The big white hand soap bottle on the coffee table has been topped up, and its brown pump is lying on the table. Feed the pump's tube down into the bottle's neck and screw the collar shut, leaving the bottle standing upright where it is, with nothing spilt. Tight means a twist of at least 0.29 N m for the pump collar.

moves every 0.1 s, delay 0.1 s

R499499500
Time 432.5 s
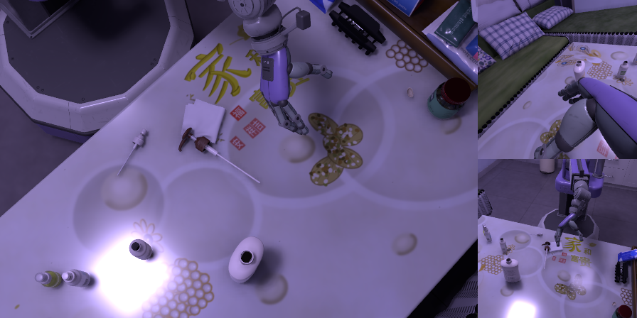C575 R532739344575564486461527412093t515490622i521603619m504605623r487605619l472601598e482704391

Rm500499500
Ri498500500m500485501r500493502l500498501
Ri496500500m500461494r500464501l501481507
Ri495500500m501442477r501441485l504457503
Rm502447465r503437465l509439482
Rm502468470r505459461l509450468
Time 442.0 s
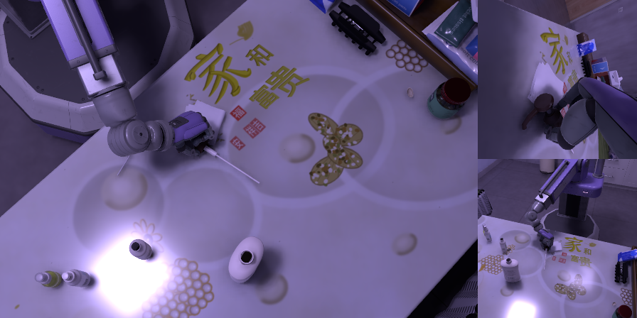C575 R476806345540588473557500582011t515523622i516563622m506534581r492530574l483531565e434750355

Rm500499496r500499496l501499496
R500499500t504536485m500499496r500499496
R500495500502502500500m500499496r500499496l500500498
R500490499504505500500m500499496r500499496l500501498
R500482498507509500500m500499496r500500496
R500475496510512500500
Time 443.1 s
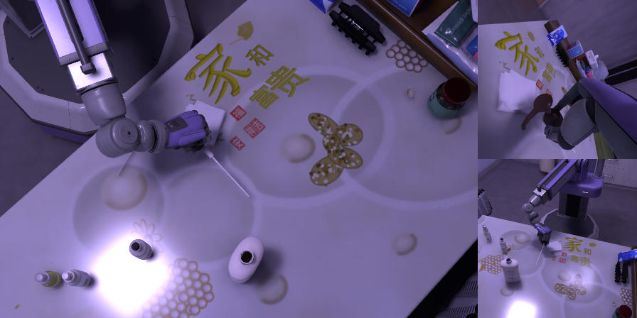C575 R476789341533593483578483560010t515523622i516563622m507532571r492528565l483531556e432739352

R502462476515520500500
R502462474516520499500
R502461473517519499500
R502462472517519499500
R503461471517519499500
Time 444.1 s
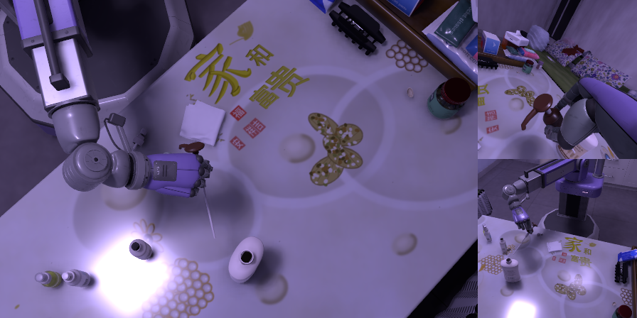C575 R479749313534592520593469482010t515523622i516563622m507532570r492529564l483531556e429711327

R510459464518518498500
R512461463519517498500
R515463462519517497500
R518466461520516496500
R521470461520514496500
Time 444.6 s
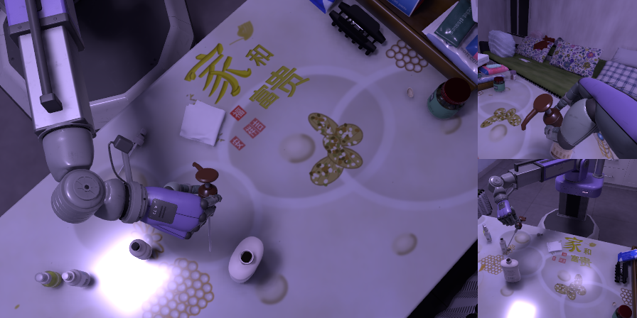C575 R485732297544583535584477450010t515523622i516563622m507532570r492529564l483531556e432700315

R524478461522512495500
R526485463522509495500
R523494470520506495500
R519499477517503495500
R513502484513501496500
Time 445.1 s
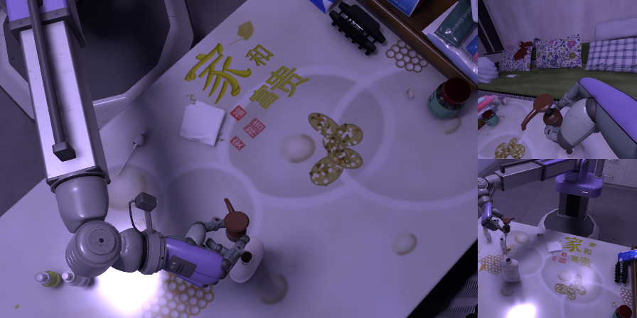C575 R497722279557563553572493431010t515523622i516563622m507532570r492529564l483531556e440696295

R509503490509500498500
R504502495505500499500
hold
hold
hold
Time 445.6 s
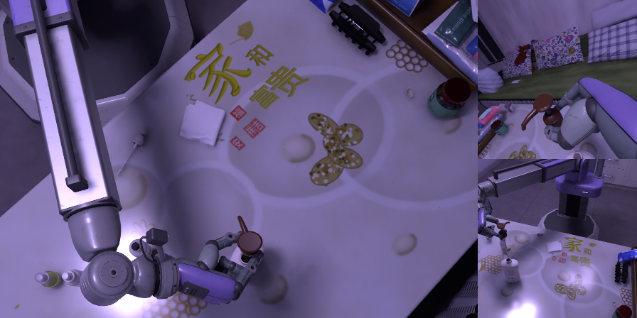C575 R501723275559553561571501430010t515523622i516563622m507532570r492529564l483531556e443700287

hold
hold
R499497501
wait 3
R499501500500500501500
R499503500501500503500
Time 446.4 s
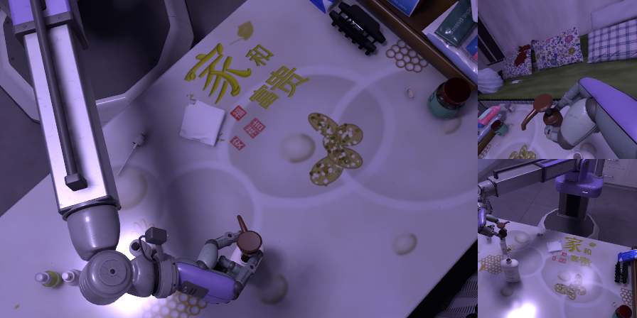C575 R501722275559553561571501430010t515523622i516563622m507532570r492529564l483531556e443700287

R499503500
hold
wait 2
R499500501
R499504501e501506499
R500511500e500512499
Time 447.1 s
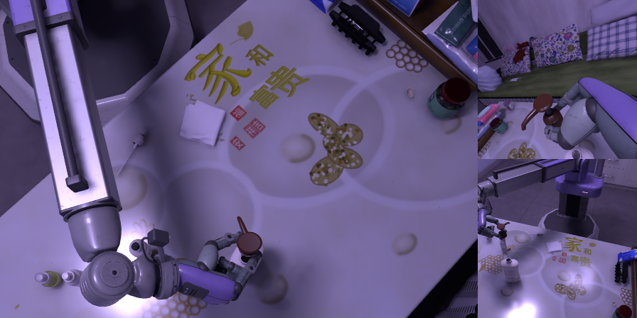C575 R501724275558554561571503430010t515523622i516563622m507532570r492529564l483531556e443700286

R500518500e501519499
R500523501e500524499
R499524501e500525500
R499523501e500524500
R499520500e500521499
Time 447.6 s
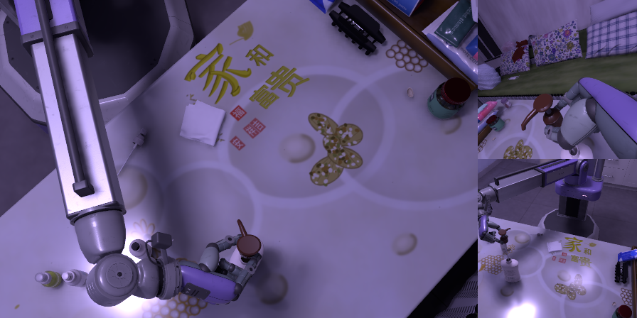C575 R501734275558554561571503430010t515523622i516563622m507532570r492529564l483531556e443711286

R500517500e500518499
R500515500e500517499
R500517501e500519500
R499522501e500523500
R499520501e500521500
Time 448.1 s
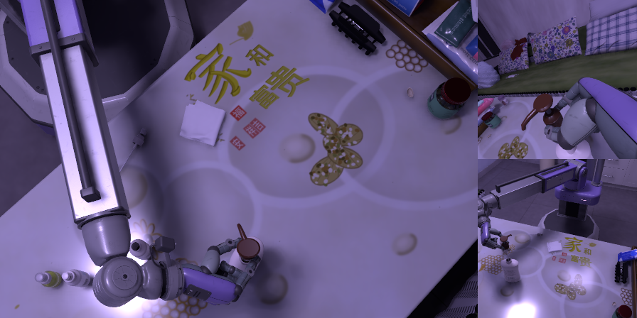C575 R501744275558554561571503430010t515523622i516563622m507532570r492529564l483531556e443721286

R499518501e500519500
R500515501e500517499
R500517500e500519499
R500520500e500522499
R499523500e500524499
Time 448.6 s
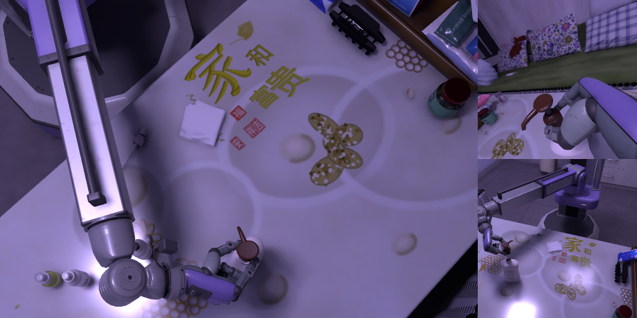C575 R501752275558554561571503430010t515523622i516563622m507532570r492529564l483531556e443728286

R499520501e500521500
R499517501e501519499
R500515501e500517500
R500511500e501513499
R500505500
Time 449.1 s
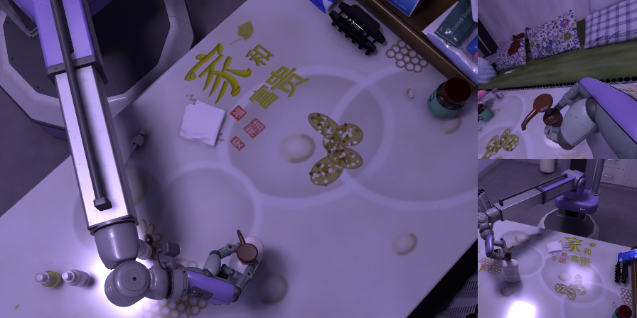C575 R501763275558554561571503430010t515523622i516563622m507532570r492529564l483531556e443740286

hold
hold
hold
hold
R499500501
R499501501
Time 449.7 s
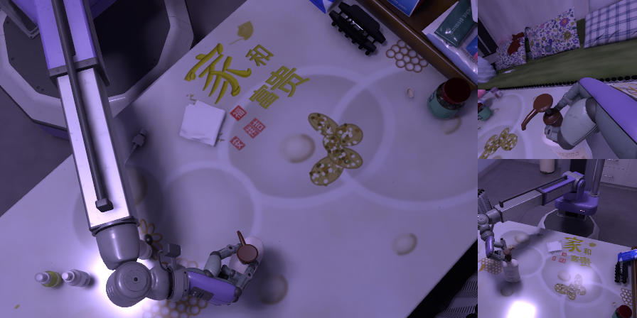C575 R501764275558554561571503430010t515523622i516563622m507532570r492529564l483531556e443740286

R500502501
R500504500
R500505500
R499505500
R499505501
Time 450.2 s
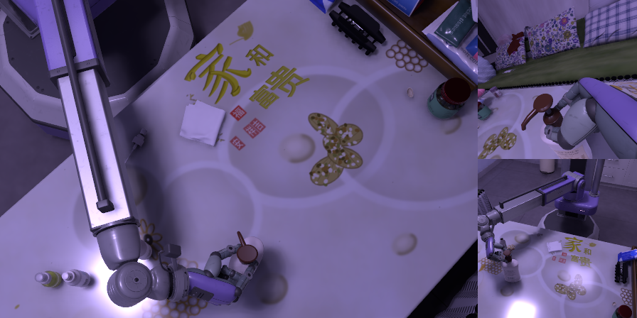C575 R501766275558554561571503430010t515523622i516563622m507532570r492529564l483531556e443742286

R499505501
R500506501
R500505500
hold
hold
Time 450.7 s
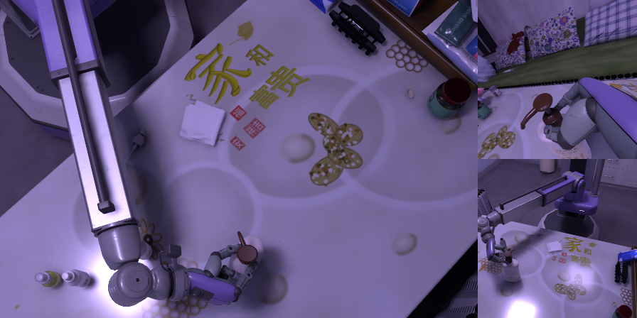C575 R501768275558554561571503430010t516523622i516563622m507532570r492529564l483531556e443744286

hold
hold
hold
hold
hold
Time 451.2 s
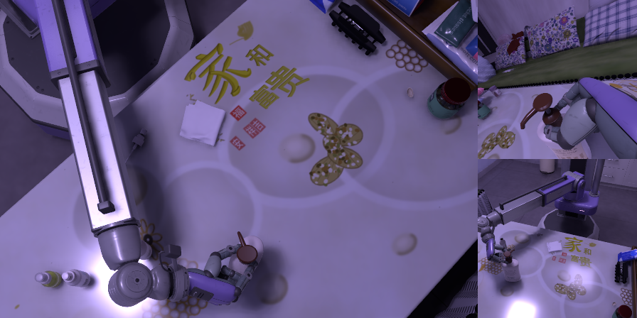C575 R501768275558554561571503430010t516523622i516563622m507532570r492529564l483531556e443744286

hold
R500504500
R500507500
R499508501500504501500
R499509501500510501500
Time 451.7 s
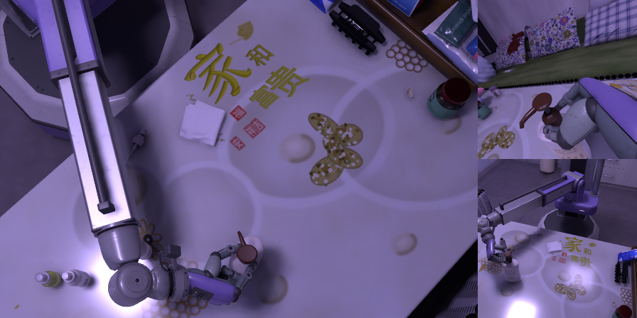C575 R500769275558554561571503430010t517522622i516563622m507532570r492529564l483531556e443745286

R498508502500517501500
R498508503500523501500
R497508504500527501500
R498508504500527501500
R499508504500527501500
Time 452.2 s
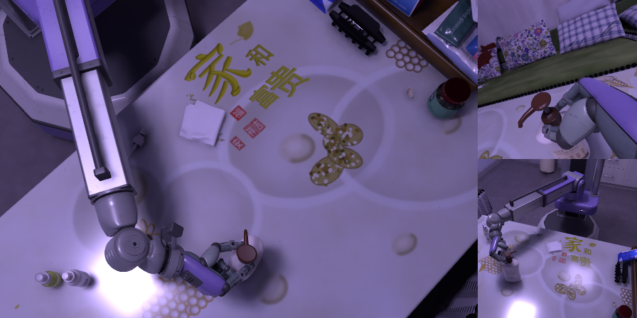C575 R500769275575553539544503410010t519522622i516562622m507532570r492529564l483531556e441746301

R499508504500527501500
R499508504501527501500
R500508505501528501500
R500508505500528501500
R500508505500527501500
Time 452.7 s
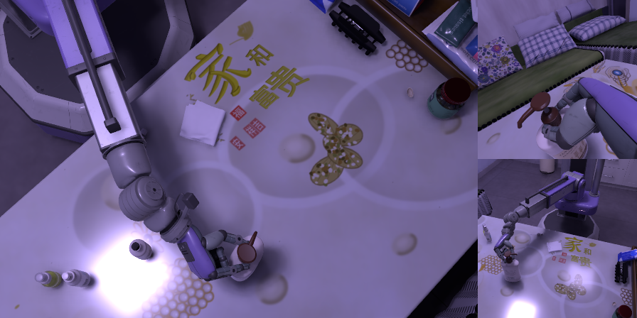C575 R499770276585553498495503400010t519522622i516562622m507532570r492529564l483531556e446746327

R501508504501527501500
R502508504501527501500
R503508505501527501500
R503508504501527501500
R503508504501527501500
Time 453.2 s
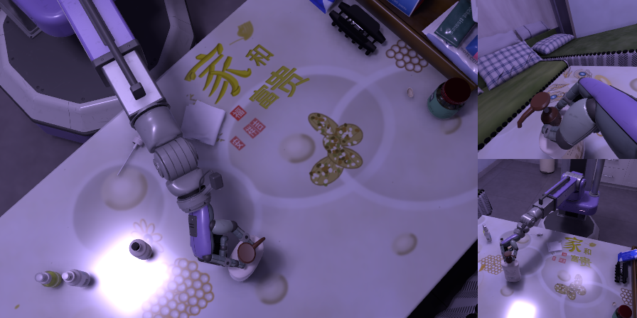C575 R498770277575553462453504412010t519522622i516562622m507532570r492529564l483531556e459746342

R503508503501528501500
R504508503501528501500
R504507503501528501500
R504507502501528500500
R505507502501528500500
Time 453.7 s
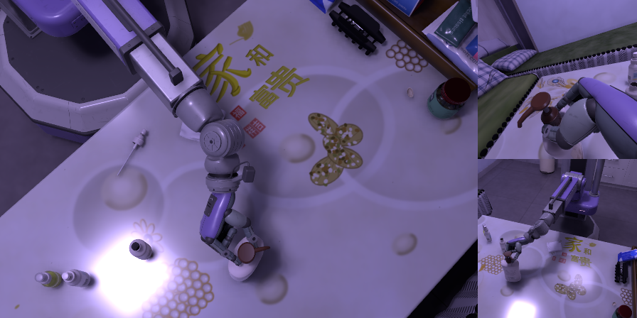C575 R499770277551554433419503441010t519522622i516562622m507532570r492529564l483531556e478746348

R505508502501528500500
R505507501500528500500
R505507501501528500500
R506507501501527500500
R506507500501527500500
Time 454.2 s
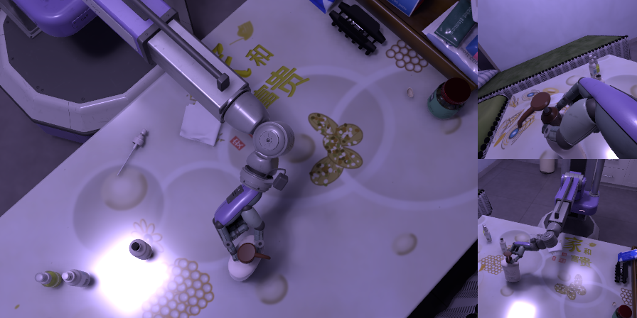C575 R499770278516553417402503483010t519522622i516562622m507532570r492529564l483531556e500746344

R506507499501527500500
R505507499501523500500
R504507499501518500500
R503507498501511499500
R502507498
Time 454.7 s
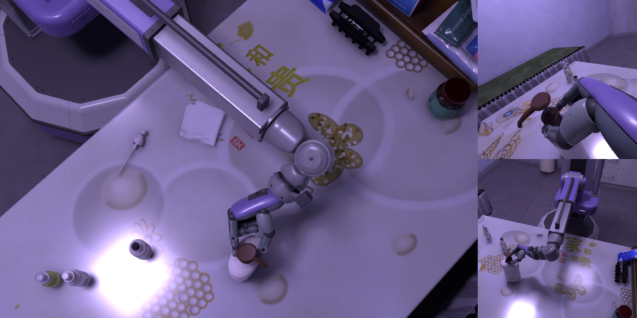C575 R500770279489553416401503515010t519522622i516562622m507532570r492529564l483531556e514746336

hold
hold
R500504499t500520495i503482495
R500501500t499500500i500501500r500500501
R500500500500500500500t500499500r500500499
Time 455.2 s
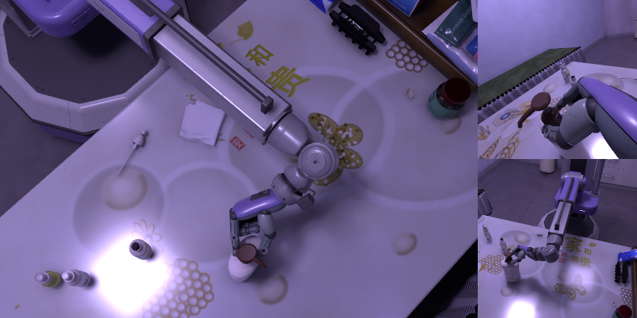C575 R500770279487553416402503517011t519522622i517563623m507532570r492529564l483531556e516746335

R499499500r500500499
R499498500t499500500i499500500r500500499
Rt499500500i500501500m500500501r500500501
Rt499496499i500505500m500500502l500500501
R499499500500499500500t498496499i500511500m500502506r500500503l500499505
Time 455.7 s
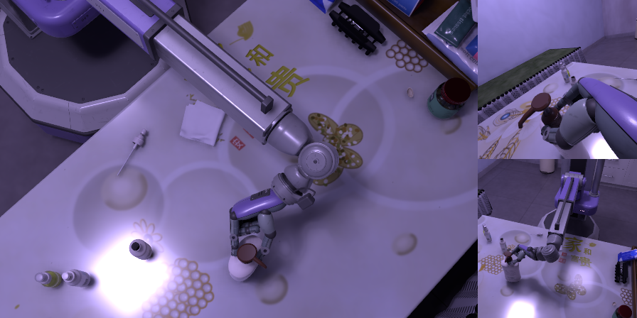C575 R500769279487553416402503517015t519519623i516566623m507532571r492529565l483531556e515745335

R499498500500494501500t497497499i499510500m500501506r499501509l500499508
R498497500501487502500t497500500m500503511l500500506
R497497500502478504500t498502500r499501506l500501509
R495496500503470506500m500503505r499502504
R495496499503465506500m500501503r500501503l500501506
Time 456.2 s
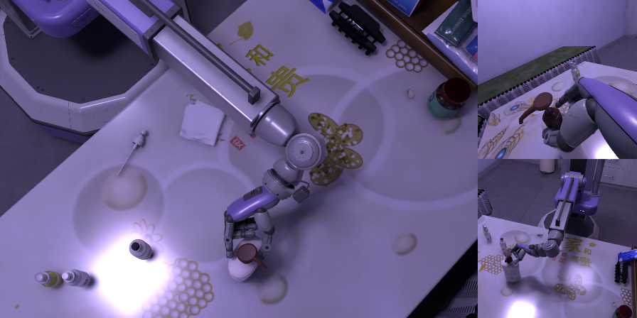C575 R500769278503555416400499496023t516517622i515576623m507535582r491530574l483531566e510745339

R495496499503464506500m500501503r500501503l500501502
R495497498503464505500l500501502
R495498497504464505500l500501502
R495498497504464505500m499500502
R496498496503463504500
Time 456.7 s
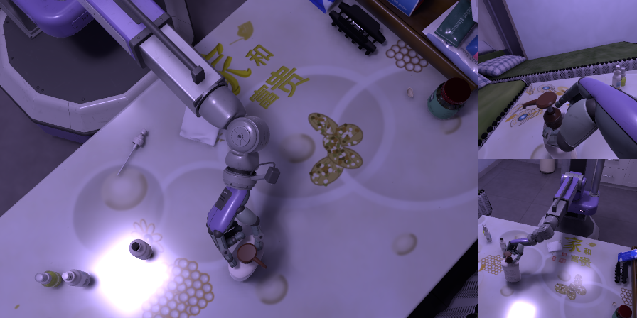C575 R499768278543562434420492440023t516518622i515576623m507536585r491531578l482532570e484743348

R496498496503463503500
R497498495503463503500
R497498495503463503500
R498498494503463502500
R498498494503463501500
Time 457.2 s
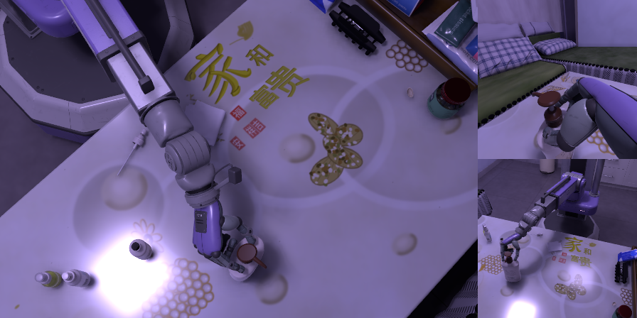C575 R499768277569569478475493403023t515518622i515576623m506536587r491531579l482532570e457740338

R499497494503463501500
R500497494503463501500
R501497495503463500500
R501497495503467499500
R501498496503472499500
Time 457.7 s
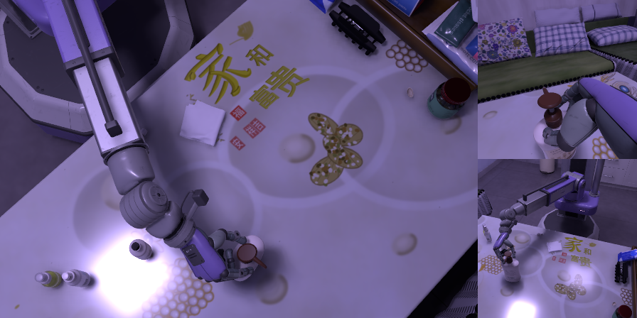C575 R500768276567570522533498406023t515518622i515576623m506536587r491531579l482532570e445738314

R501498497502480500500
R500499498501487500500
R499498499501493500500
hold
R500499501
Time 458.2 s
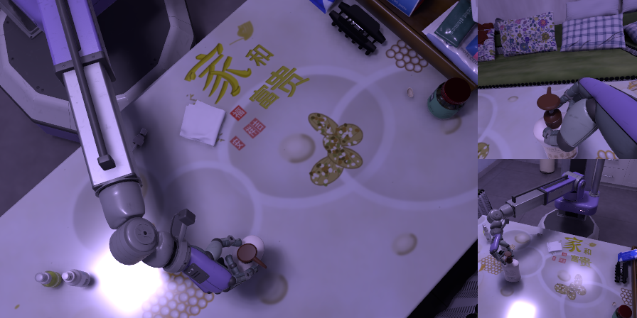C575 R500768276561570537552500415023t515518622i515576623m506536587r491531579l482532570e444737304

hold
hold
hold
R500499500
R500500500
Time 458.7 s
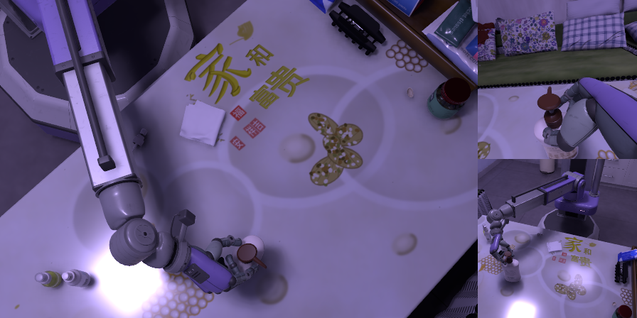C575 R500768276561570538552500415023t515518622i515576623m506536587r491531579l482532570e444737303

hold
hold
R500499500
hold
hold
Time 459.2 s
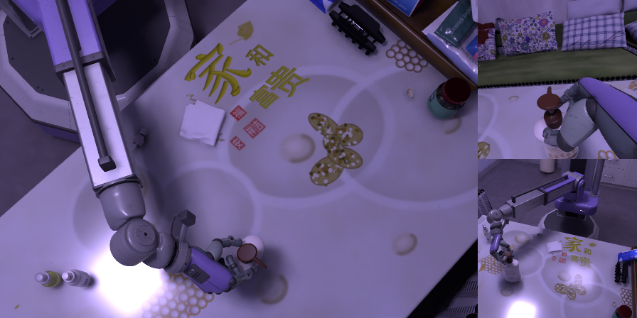C575 R500768276561570538552500415023t515518622i515576623m506536587r491531579l482532570e444737303

Rt500503500i500497500
Rt500506500i500494500
Rt500509500i500491500
Rt499511500i500489499
Rt499504500i500489499
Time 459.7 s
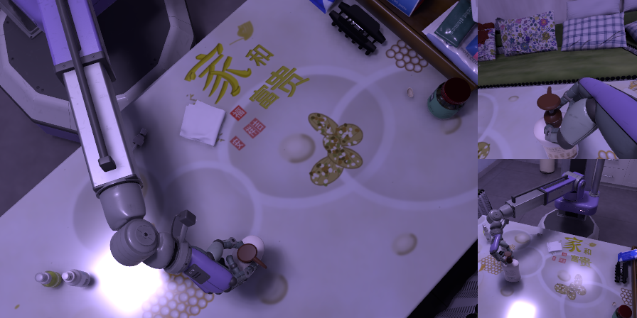C575 R500768276561570538552500415013t515524622i515569623m506536587r491531579l482532570e445737303

Rt500504498i500494499m500500499r500500499
Rt502518494i503482496m501499497r500499496l501500498
Rt504531487i505471490m501498496l501499496
R500501501t504533486i506468489m501498496r500499496
R499504501t504534486i505467488m500498496r500499496l501499496
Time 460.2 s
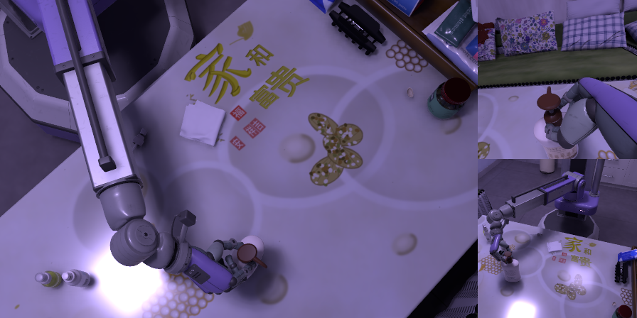C575 R500768276561570538552500415010t515525621i516566623m507535584r491531576l483532567e445737303

R499506502500503500500m500498496r500499496l501499496
R499507502500507500500t503532486m500498496r500499496
R499507503500514500500i505466487m500499496r500499496l501500496
R499507503500521501500m500499496r500499496l501500496
R499507504500526501500m500499496r500499496
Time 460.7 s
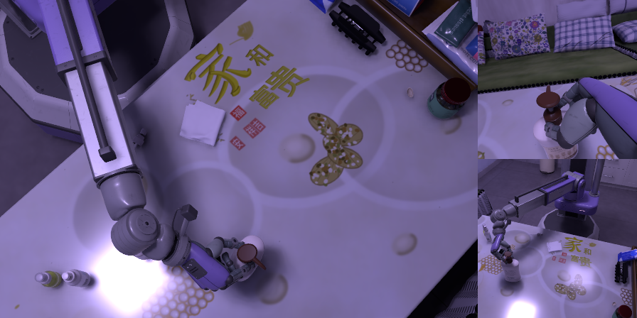C575 R499769276567569527537500407008t517526621i517567623m507532578r492529570l484531561e445739311

R500506504500528501500t501531487m500499496r500499496l500500497
R501506505500528501500m500499496r500500496
R501506505501528501500
R501506505500528501500m500500497r500500496l500500499
R502507504500528501500
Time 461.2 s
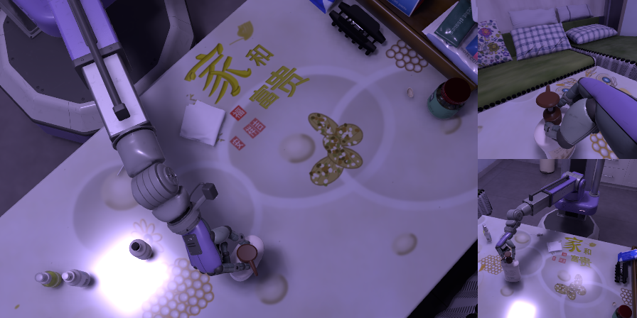C575 R499769277572569497496500400007t518526621i517567623m507531573r492529566l483531557e450739327

R502506504500528500500
R503506504501529500500t502532487m500501498
R503506503501529501500
R503506503501529501500
R503506502500529501500
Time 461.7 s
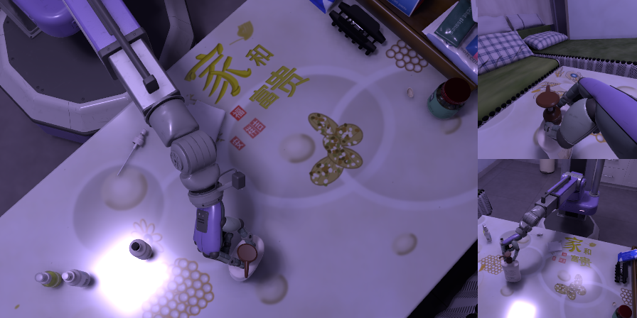C575 R499769277563569465452500412008t518526621i518567623m507532570r492528565l483531556e463739340

R503506502500529501500
R504506501500529501500
R504506501501529500500
R504506501501529500500
R504506501501529500500
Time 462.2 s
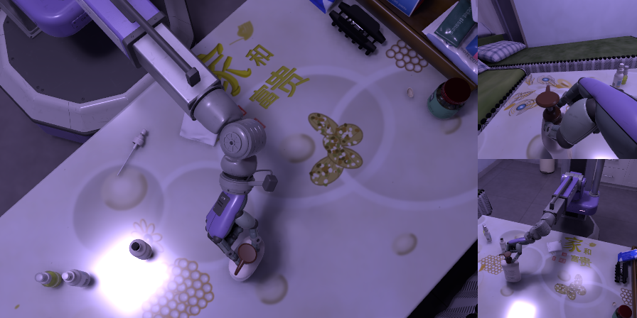C575 R500769278540569440417500444008t518526621i518567623m507532570r492528565l483531556e483739344

R504506500501529501500
R504506499501529500500
R504506499501529500500
R504506499501529500500
R503506498501526500500
